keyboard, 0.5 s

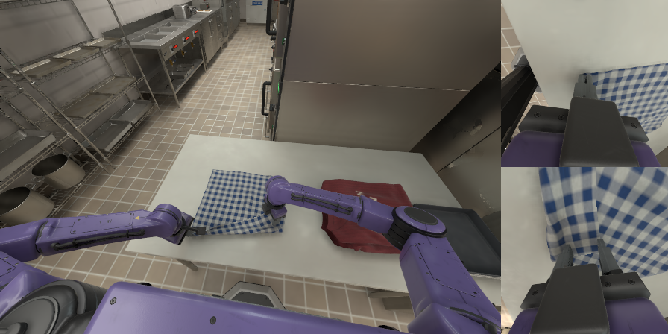R 92 672 294, 0 100 0, -37 0 93, 48. L -240 662 225, 2 98 18, 36 -17 92, 2. Base. Head 8 50. Camera 690, 0 77 64, 100 0 0

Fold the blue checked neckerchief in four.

R> f3 L> x2
